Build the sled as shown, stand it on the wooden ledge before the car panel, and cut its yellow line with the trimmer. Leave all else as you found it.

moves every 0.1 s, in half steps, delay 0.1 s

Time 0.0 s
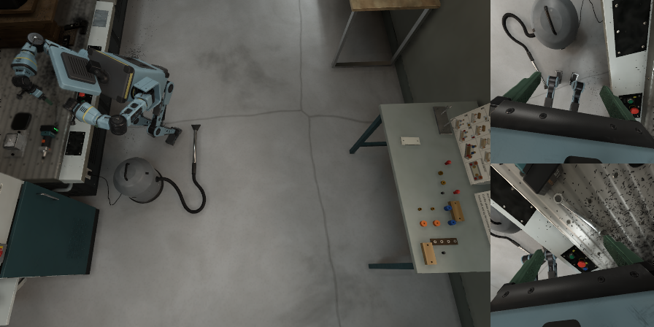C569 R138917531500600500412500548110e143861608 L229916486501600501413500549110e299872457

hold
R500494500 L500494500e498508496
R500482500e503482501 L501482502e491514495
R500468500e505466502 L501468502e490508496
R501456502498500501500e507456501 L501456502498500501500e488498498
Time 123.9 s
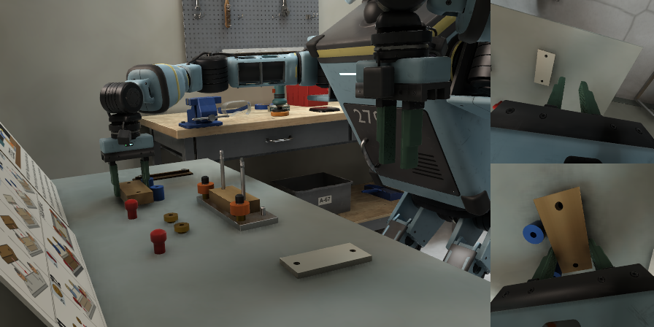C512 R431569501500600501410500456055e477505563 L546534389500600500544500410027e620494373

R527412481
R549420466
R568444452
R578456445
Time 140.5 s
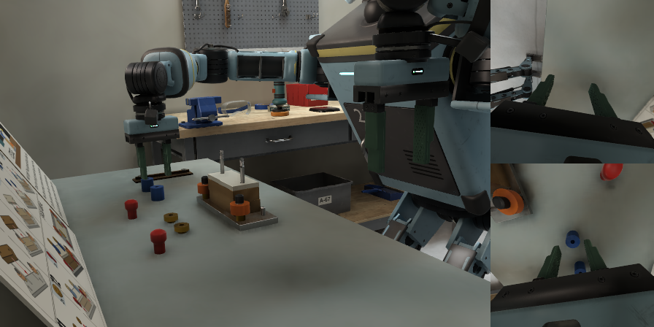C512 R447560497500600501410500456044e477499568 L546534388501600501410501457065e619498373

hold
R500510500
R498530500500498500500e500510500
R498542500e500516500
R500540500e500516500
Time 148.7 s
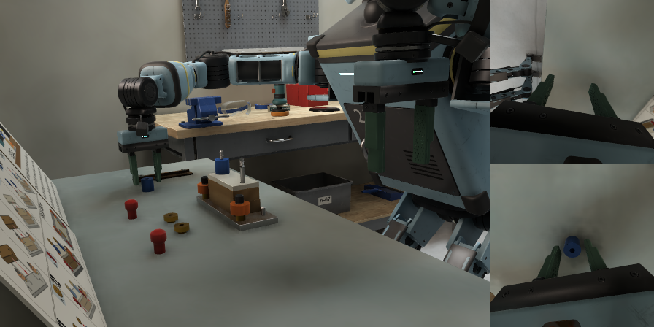C512 R437569517500600501411500455044e477503582 L546534388501600501410501456065e619497373

hold
R500504500
R500500500498500500460
R500500500500500500460
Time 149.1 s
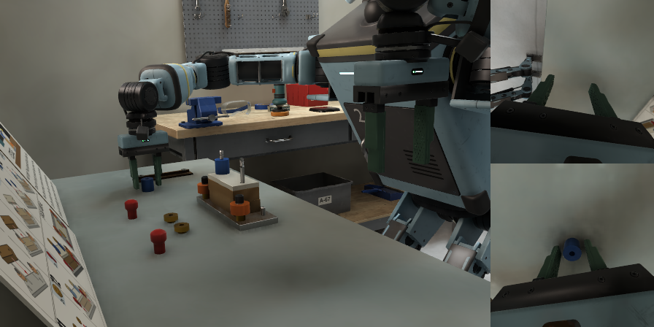C512 R437571517500600500411500455044e477503582 L546534388501600501410501457065e619497373

R500500500500500500460
hold
R500496500
R500476500
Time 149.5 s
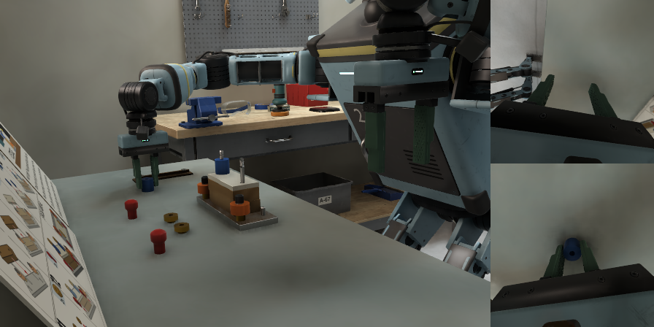C512 R437571517500600500411500455029e477504582 L546534388501600501410501456065e619497373

R500450500
R502422498
R504402496
R514396486e502452494
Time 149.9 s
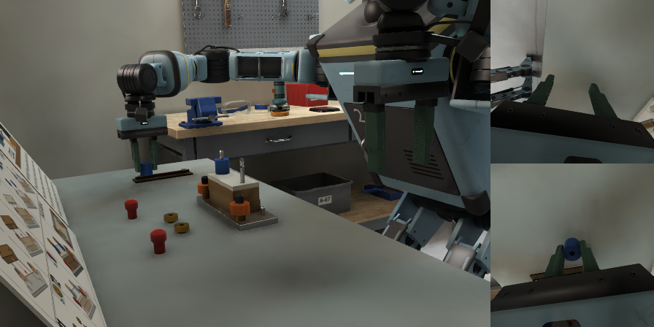C512 R437558517500600500411500455029e478500583 L546534388501600501410501456065e619497373

R527404473e505450484
R545424455e503460474
R560444440e501470464
R568466432e501476460
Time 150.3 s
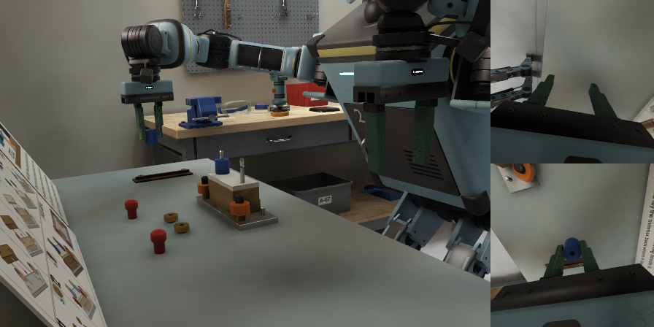C512 R445539509500600500411500455029e479490580 L546534388501600501410501456065e619497373

R574482426
R577496424
R577496424
R576498426e506488442
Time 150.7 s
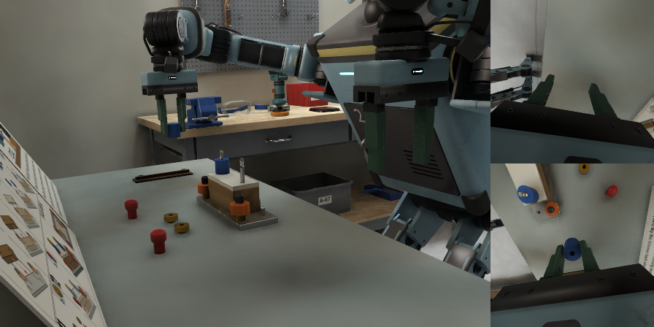C512 R461535493500600500411500455029e479486570 L546534388501600501410501456065e619497373

R577498424e510484436
R577498424
R577498424
R574498426
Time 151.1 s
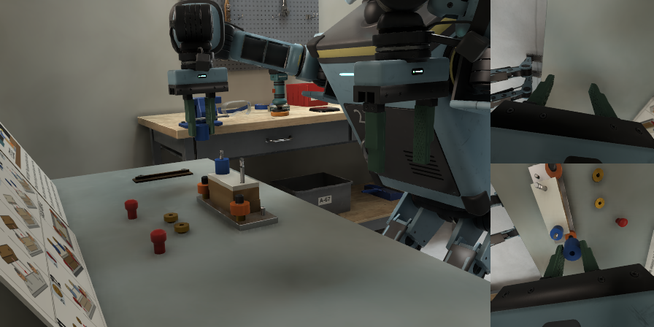C512 R478535476500600500411500455029e480484555 L546534388501600501410501456065e619497373

R574500426e524490427
R568510432
R558516444
R533514467
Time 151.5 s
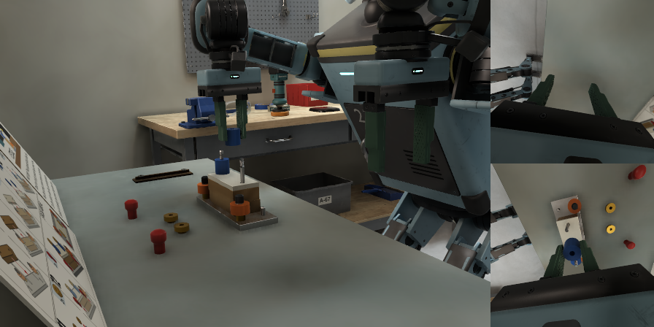C512 R493536461500600500411500455029e485482539 L546534388501600501410501456065e619497373

hold
hold
hold
R498510500
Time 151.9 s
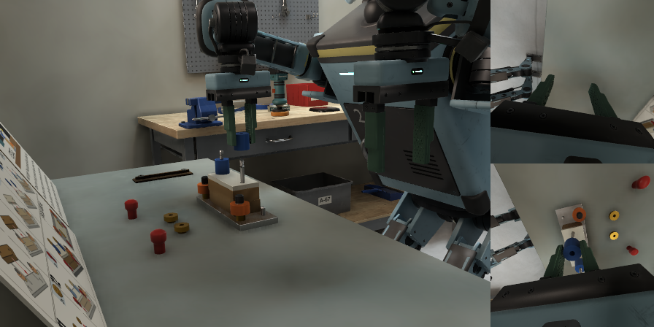C512 R496537458500600500411500455029e487484535 L546534388501600501410501457065e619497373

R498520500
R498518500
R500512500
R500510500
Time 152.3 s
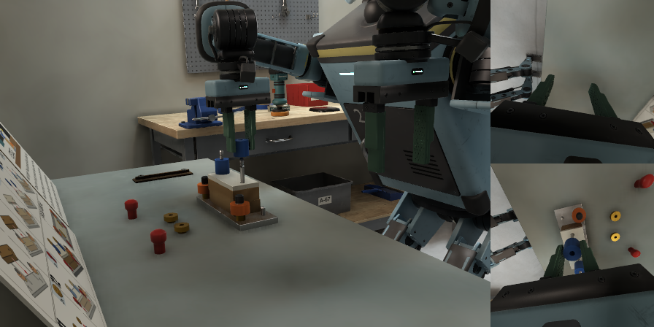C512 R495540458500600500411500455029e486485535 L546534388501600501410501456065e619497373

R500512500
R500524500
R500538500e498510500
R500544500e496518500
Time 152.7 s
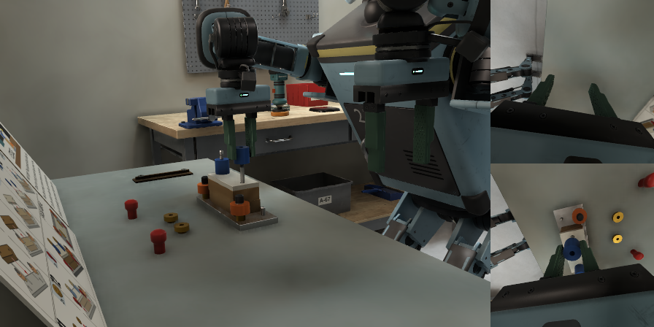C512 R496545458500600500411500455029e486487535 L546534388501600501410501456065e619497373

R500540500e496518502
R500530500e498512498
R500520500e498510502
R500506500
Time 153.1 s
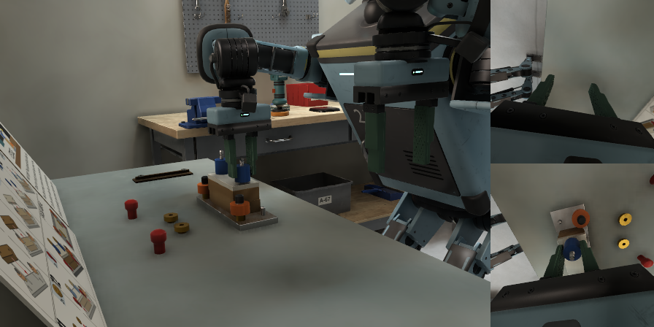C512 R496553458500600500411500455029e485491535 L546534388501600501410501456065e619497373

hold
R500500500
hold
R500500500500500500510
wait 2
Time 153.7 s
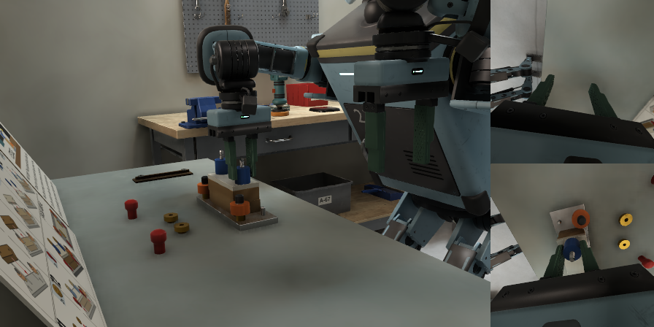C512 R496553458500600500411500455034e485491535 L546534388501600501410501456065e619497373

hold
R500496500
R500476500
R500454500
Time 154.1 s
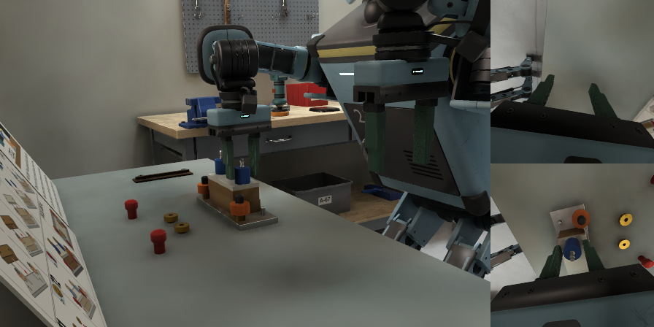C512 R496552458500600500411500455039e485491535 L546534388501600501410501456065e619497373

R500444500
R500442502500500500491
R494434514500496500500
R487432530500490500500e497464532
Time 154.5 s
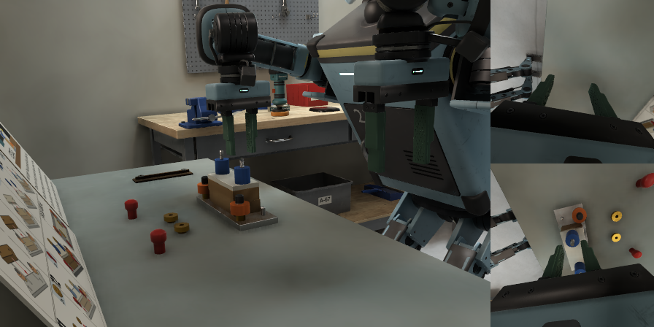C512 R495540459500600500411500455030e486486535 L546534388501600501410501456065e619497373

R476460553500480500500e486476552
R470496571500470500500e476498569
R463518583500466500500
R461524589500464500500
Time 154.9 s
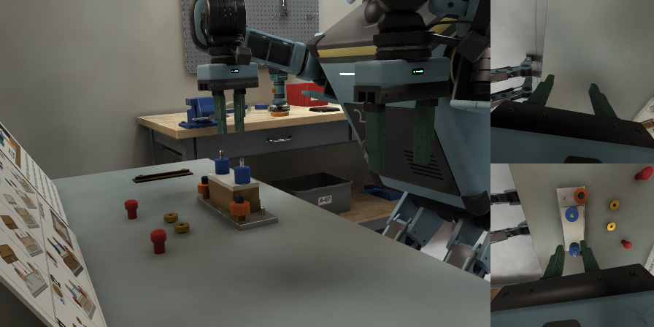C512 R490534471500600499420499440030e483482546 L546534388501600501410501456065e619497373

R461528591502464500500
R461526589502464500500e487518590
R461528589502466500500
R461526589500466500500
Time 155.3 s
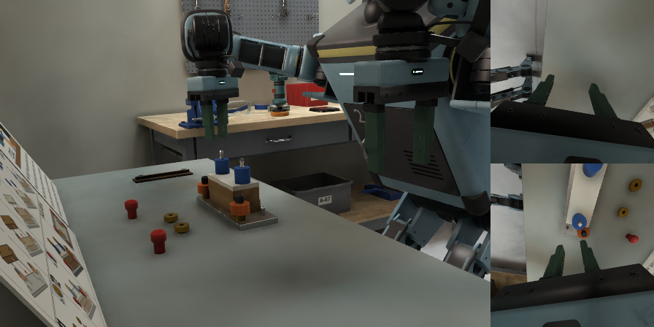C512 R481539491500600499440499420030e479487566 L546534388501600501410501457065e619497373

R461528591500464500500
R459526591500464500500e509520584
R461526589502464500500e513520582
R461526589502464500500e519522581
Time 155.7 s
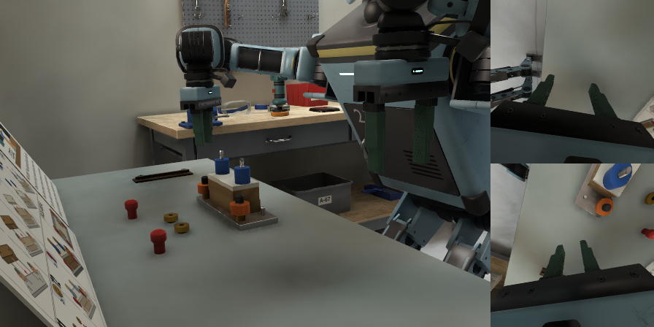C512 R473545511500600499463499407030e479492586 L546534388501600501410501456065e619497373

R461528591500466500500e523520579
R461526589500466500500e528520575
R461524589500464500500e530518567
R461528589502464500500e532518565
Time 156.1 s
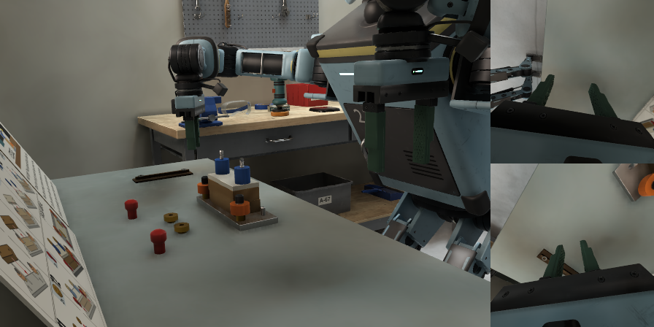C512 R464551531500600500490500401030e485497604 L546534388501600501410501457065e619497373

R461528589500464502500e536516563
R461530587500466502500
R468536575500470500500
R476542557502476500500
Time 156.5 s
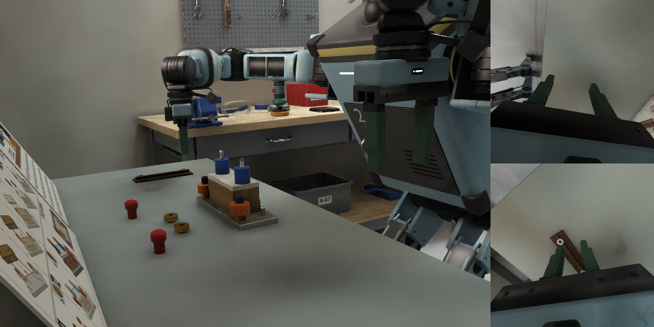C512 R456558551500600500516500401030e492501618 L546534388501600501410501456065e619497373

R485526530
R496508510500496500500
R500500500
hold
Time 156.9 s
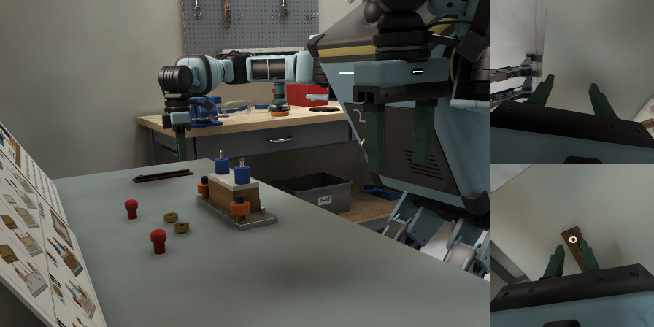C512 R454563557500600500525500403030e495503622 L546534388501600501410501456065e619497373

R500504500
R502522498
R502540496
R502538498
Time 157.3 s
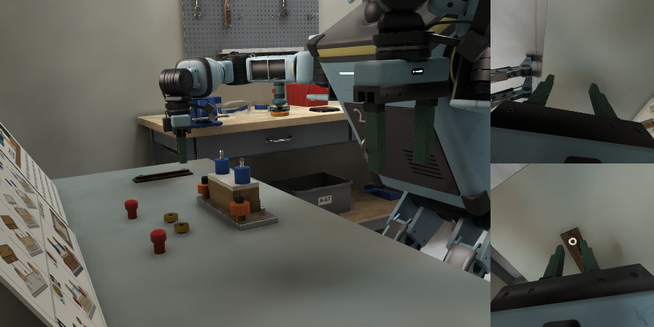C512 R454566556500600500524500403030e495504622 L546534388501600501410501456065e619497373

R500524500
R500512500
hold
hold
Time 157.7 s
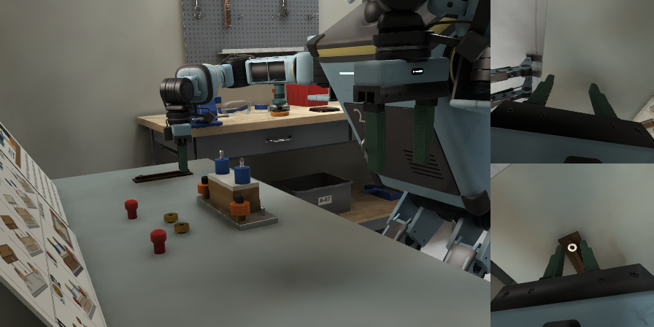C512 R454571556500600500524500403030e495506621 L546534388501600501410501456065e619497373

R500500500500502500470
hold
hold
hold
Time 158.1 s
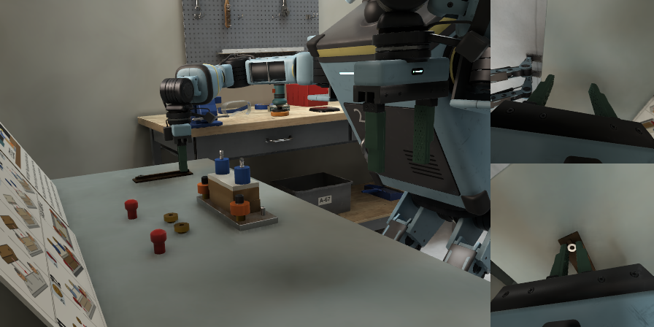C512 R454571556500600500524500403015e495506621 L546534388501600501410501456065e619497373

R500496500
R500474500
R502452494
R513446468e488476486
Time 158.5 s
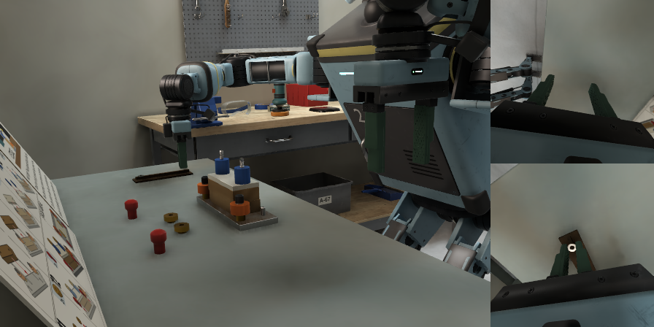C512 R454567556500600500524500403014e495505621 L546534388501600501410501456065e619497373

R526448439
R533454421
R535460415500502500500
R537464413
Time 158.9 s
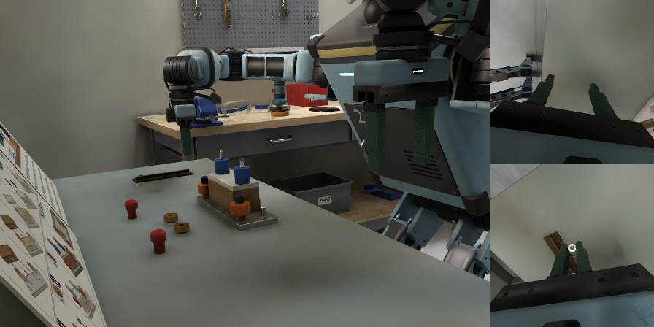C512 R460556542500600500523500403014e491501615 L546534388501600501410501456065e619497373

R537464413
R535464411500502500500e468476427
R535464411e475470423
R537466411e479470423
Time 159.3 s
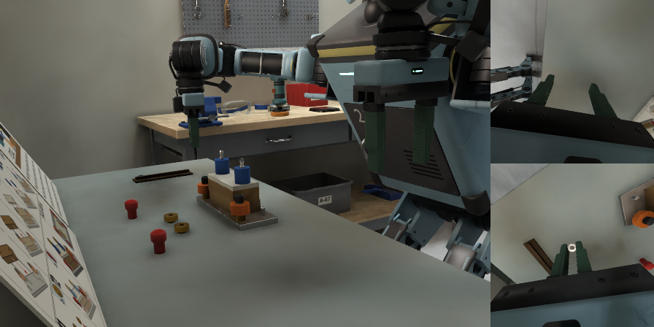C512 R467548523499600500522500402014e483496601 L546534388501600501410501456065e619497373

R537466413
R537462411498502500500
R535464413
R537464413500502500500
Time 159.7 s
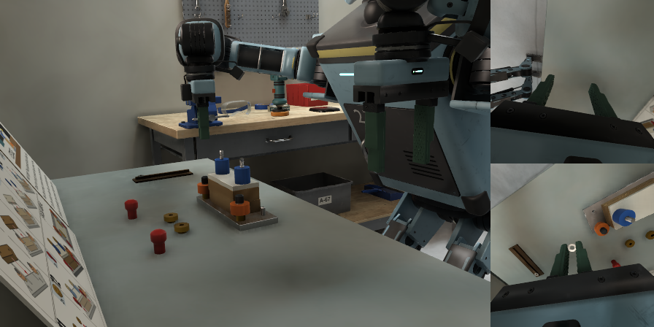C512 R475540503500600500521500402014e479491582 L546534388501600501410501456065e619497373

R537466413e503474412
R535470413e509472412
R533484421498502500500e511482422
R522520451
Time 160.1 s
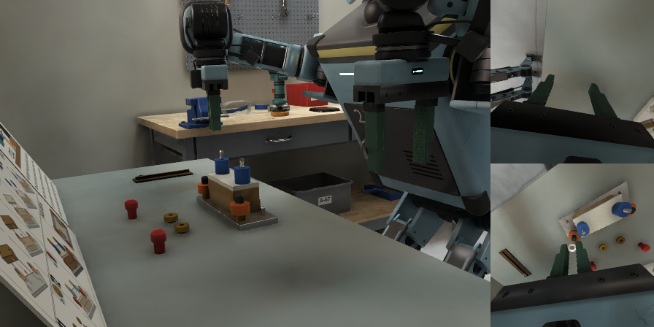C512 R483533484499600500520500402014e479485563 L546534388501600501410501456065e619497373

R507552482
R498542498500500500500
R498514502
hold
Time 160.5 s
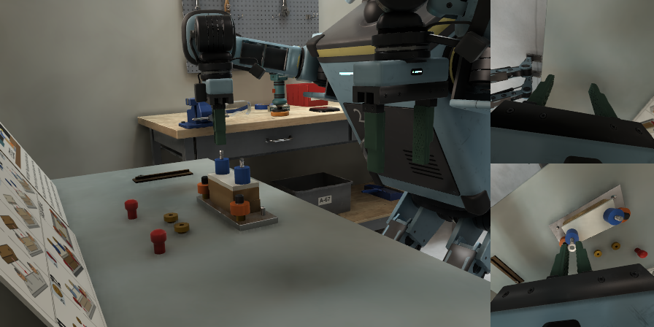C512 R485540479500600500519500402014e479488556 L546534388501600501410501457065e619497373

R502500500
R500502500
R500510500
R500518500
